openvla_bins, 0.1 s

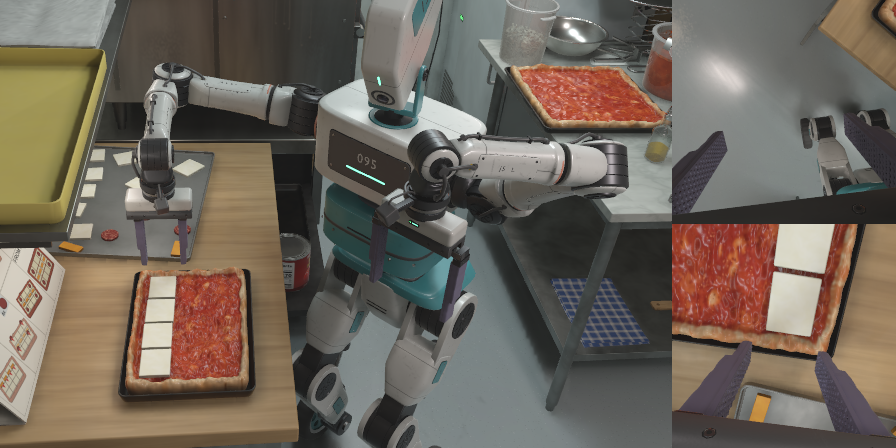R -367 71 1624, -7 80 60, -99 2 -14, 70. L 121 111 1238, -7 81 59, -77 -41 48, 128. Base. Camera 1114, 7 -81 -59

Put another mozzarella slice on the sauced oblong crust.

123 117 142 130 127 127 156 128 128 128 128 128 128 255 128 128 128
